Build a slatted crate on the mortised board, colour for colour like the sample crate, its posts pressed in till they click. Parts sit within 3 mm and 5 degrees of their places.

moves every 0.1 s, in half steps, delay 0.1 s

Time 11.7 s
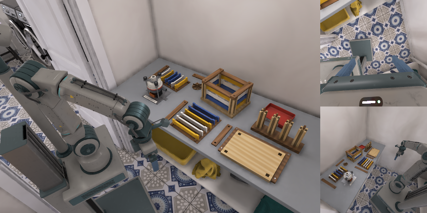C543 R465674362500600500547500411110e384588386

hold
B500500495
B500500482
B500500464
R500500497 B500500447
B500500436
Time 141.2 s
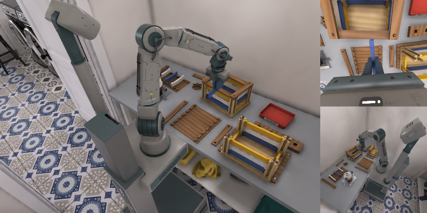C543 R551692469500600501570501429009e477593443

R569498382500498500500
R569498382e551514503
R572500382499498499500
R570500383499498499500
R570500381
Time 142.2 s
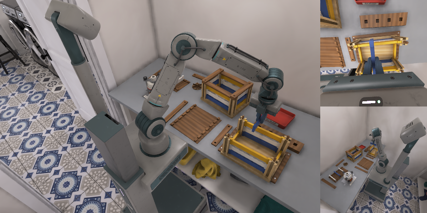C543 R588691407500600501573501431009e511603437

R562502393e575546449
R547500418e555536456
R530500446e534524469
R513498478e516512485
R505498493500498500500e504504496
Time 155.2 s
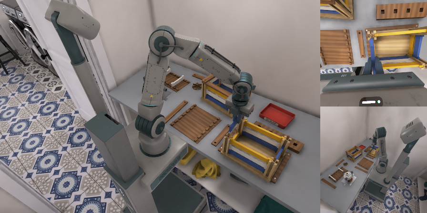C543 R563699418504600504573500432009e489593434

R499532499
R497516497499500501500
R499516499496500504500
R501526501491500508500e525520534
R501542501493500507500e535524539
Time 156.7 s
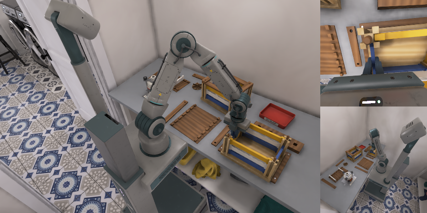C543 R563725417500600500573500432011e507603444

R500482500
R500460500
R500426500
R499398501e431464484
R492384512
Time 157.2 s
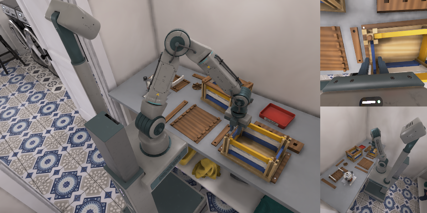C543 R563714418500600500573500432026e502600442

R484394530
R470438565499502501500
R456484598
R448514619500502500500e453492510
R447524620500502500500
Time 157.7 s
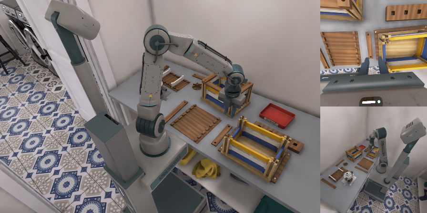C543 R556697433500600499573500432026e483592437

R445526619501504501500
R447528618
R447528618
R447528618500502500500
R447526618e473516554
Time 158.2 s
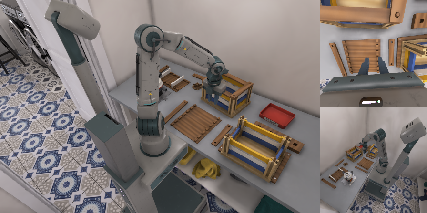C543 R542704464500600500571500430026e475593444

R447526618501504499500e471522561
R447526618e471524561
R448526616501502501500e473528559
R448528616501502501500e474532561
R447528618e473536559
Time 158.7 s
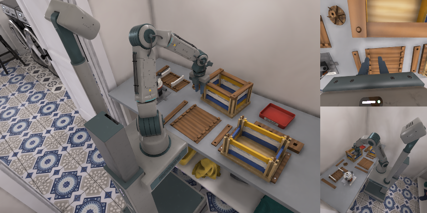C543 R528711494500600499569499428026e468598459

R446526616501502501500e471540561
R446526616501504501500
R448526616
R448528616501502499500
R448528616501502499500
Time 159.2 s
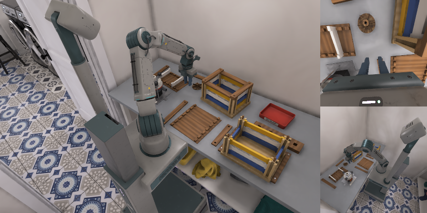C543 R514718525500600500567500426026e460609475

R448526616e476560557
R450526612501502501500e479564554
R455526602e485562549
R468522575503502500500
R479516546
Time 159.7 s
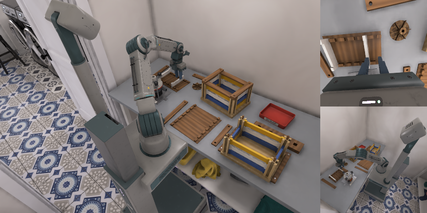C543 R501726554500600500566500425026e455625490

R490508519
R500502506500500500500
hold
hold
hold
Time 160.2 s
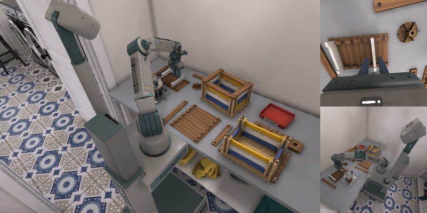C543 R499727558500600500566500425026e454630493

hold
R500510500
R501522499
R501540499
R501550499
R499544499
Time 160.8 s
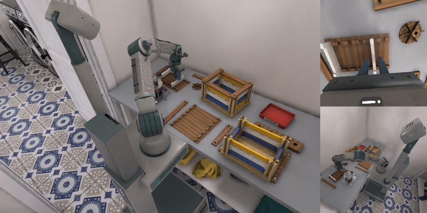C543 R499733557500600500566500425026e455631494

R500528500
R500514500
hold
hold
R500498500500500500474
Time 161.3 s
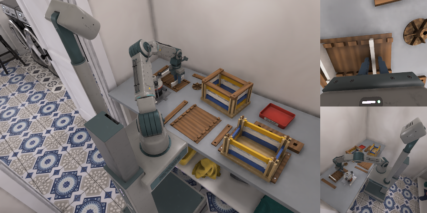C543 R499739557500600500566500425026e455635496

hold
hold
hold
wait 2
R500482500
R500458497
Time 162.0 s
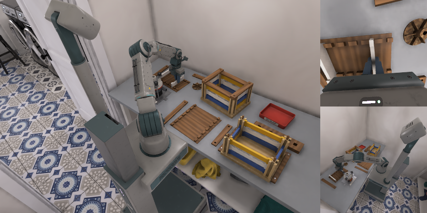C543 R499738557500600500566500425009e455635496

R506424489e493460474
R513398478e494446463
R519382467e498436453
R527382455500498500500e504432445
R539394436e510432440
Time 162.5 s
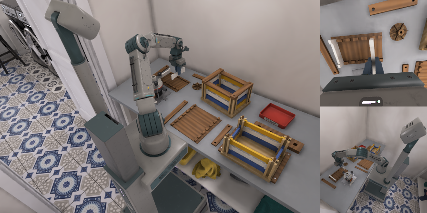C543 R502715553500600501566500425009e454623489

R548414416e513434437
R556438401500498500500e518440436
R562458393
R567468389497498500500
R567472386497498500500
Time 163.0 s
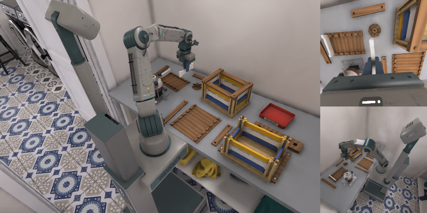C543 R516697529500600501567501426009e458607472

R567476386
R566482385500498500500e527468446
R567488386e525474453
R567494386499498499500e528480456
R567496386499498499500e531484459
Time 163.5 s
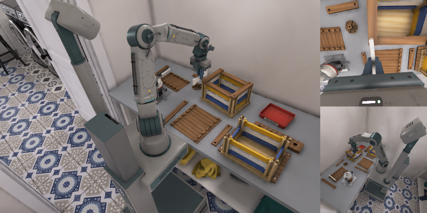C543 R533692499500600501569501427009e466597457

R566498385
R569498385500498500500
R569498385
R569498385497498500500
R566500385497498500500e539504492
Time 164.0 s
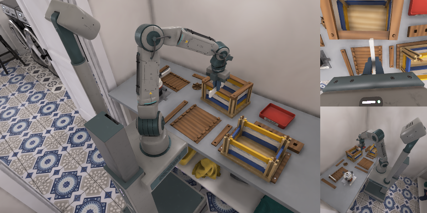C543 R551692469500600501570501428009e475594447

R567500386500498500500e544508498
R567498386500498500500
R567498386
R566500385499498499500
R567500386
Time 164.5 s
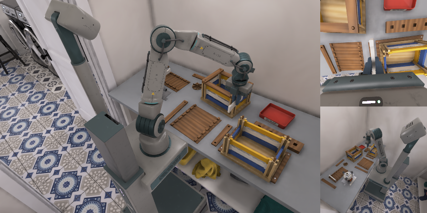C543 R569691439499600501571501430009e488596445

R567498383500498500500e574526490
R566498385500498500500e579530486
R567500386e581532476
R567500386499498499500e583536466
R567500386e583540458
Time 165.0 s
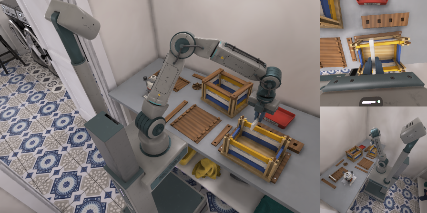C543 R587691409499600501572501431009e508603441

R564500389499498499500e579544450
R558500397e571544447
R542500422e552534456
R528500451e533522471
R513498478500498500500
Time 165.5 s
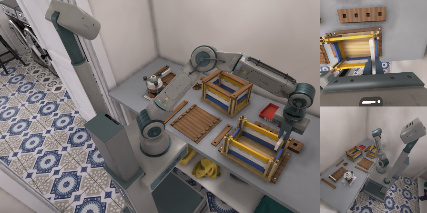C543 R601691384500600500573500432009e527613429

hold
hold
hold
R500500500
R500504500501500499500
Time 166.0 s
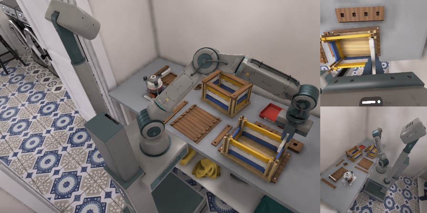C543 R602691382500600500574501433009e529615427

R500528500505500493500
R500554500509502489500
R500562500508502490500
R500552500
R499534501
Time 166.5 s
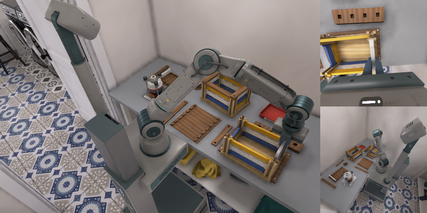C543 R602702382505600505573500432009e529615425

R497518497499500501500
R497516497494500505500
R500524500491500508500
R500538503493500507500
R501542501496500504500e519524512
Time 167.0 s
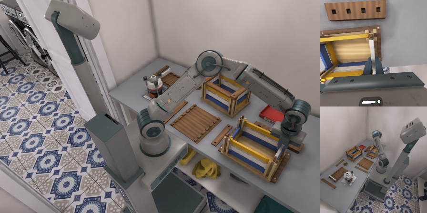C543 R602708382502600501573499432009e532618426

R500538500e516520509
R501526501
R500514500
hold
hold
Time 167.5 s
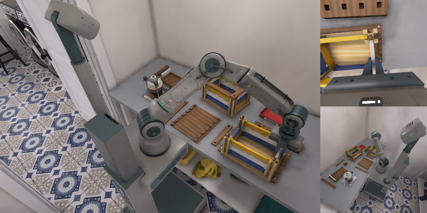C543 R602715382501600500573499432009e535622428

R500502500500500500517
R500498500
R500482500
R500456500
R497418503
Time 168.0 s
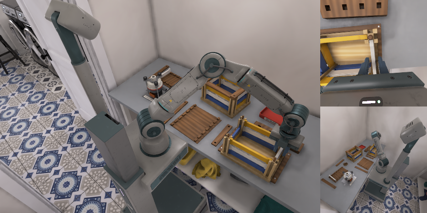C543 R602713382500600499573499432026e535621428

R492394510
R475398541e443452524
R452424575e428448543
R438460604e416446554
R430486614500502500500e412450549
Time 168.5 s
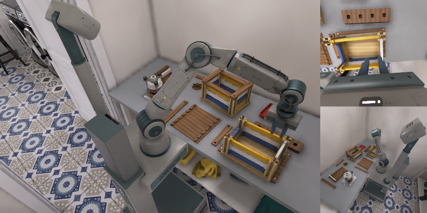C543 R595690393501600500573499432026e523610432

R429500615e410456543
R427502616501502501500e412462533
R427500616501502501500e414466524
R427502616e416470517
R427504616e421474511
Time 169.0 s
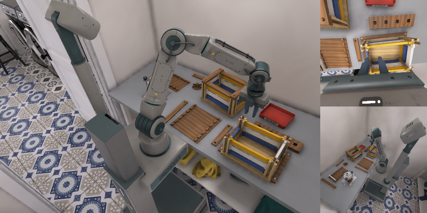C543 R576690423501600500572499431026e499599442

R428508618500502500500
R430514617
R428518618501502501500
R430522617
R429522615501502501500e458500522
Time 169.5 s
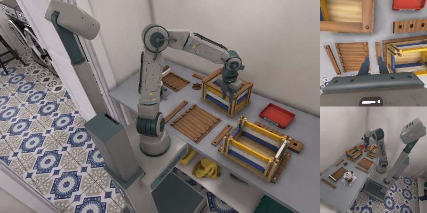C543 R557693454501600500571499430026e481594444

R429524615
R427524616500502500500
R429524615
R429522615501502501500
R430522617e466522549
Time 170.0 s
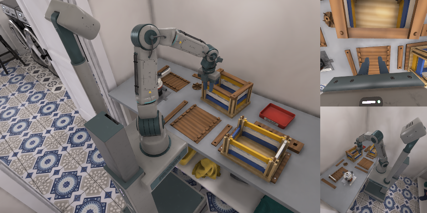C543 R538700484501600499570499428026e471595451

R428524618501502501500e463526555
R427524616e463528555
R429524615e465532553
R430524614e464536556
R429524615500502500500
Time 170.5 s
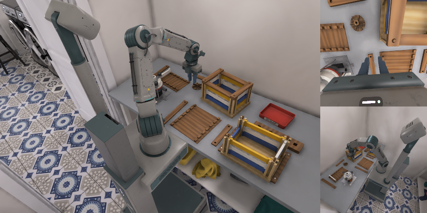C543 R519706514500600500569500428026e461602465

R427522616
R429522615503502500500
R430524614503502500500e469554555
R430524614e470562556
R429524615501502501500e476566557
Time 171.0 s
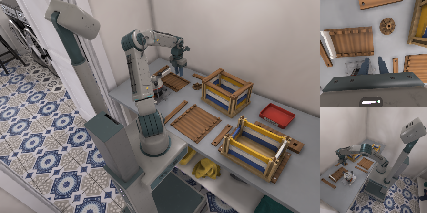C543 R501712544500600500568500426026e453614480

R429522615
R430522614
R432524612501502499500
R438532604
R446540589501502501500
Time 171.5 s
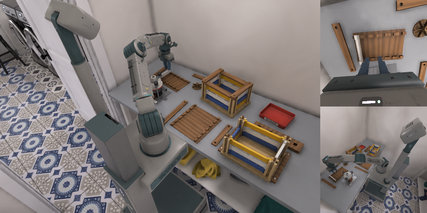C543 R482718574501600500566499425026e449633495

R467544559
R487540528
R498522507
R501506501
hold
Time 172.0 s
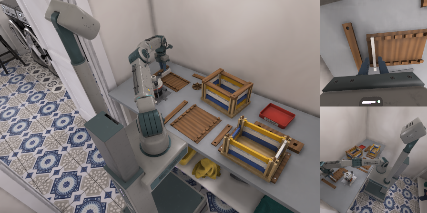C543 R475727585500600500566500425026e451649502

hold
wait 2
R501512499
R501526499
R501546499e491526508
R500556500e492532510
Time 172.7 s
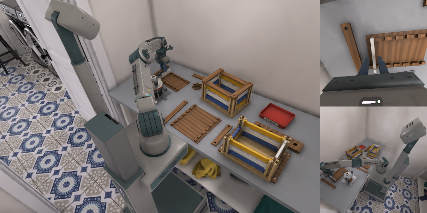C543 R475731585500600500566500425026e451649503

R500550500
R500532500
R501516499
hold
hold
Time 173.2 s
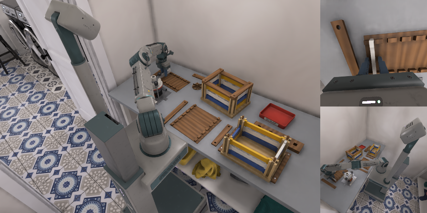C543 R475740585500600500566500425026e450655504

R500498500500500500474
hold
hold
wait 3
R501482499
R503460497
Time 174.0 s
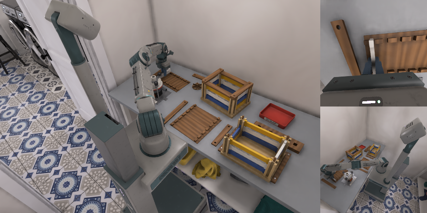C543 R475740585500600500566500425009e450655504

R508426485
R516404470
R525388450
R530390438499498499500
R535392431e490410447
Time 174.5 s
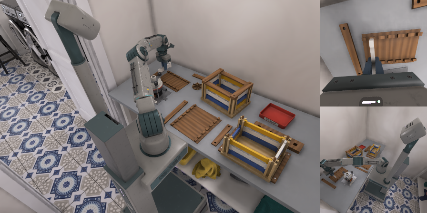C543 R479721579500600501566501425009e450640498

R538398426500498500500e495416443
R544412415499498501500e501418438
R552432402497498500500e505422434
R557458393499498499500e508426431
R560482384500498500500e511434431
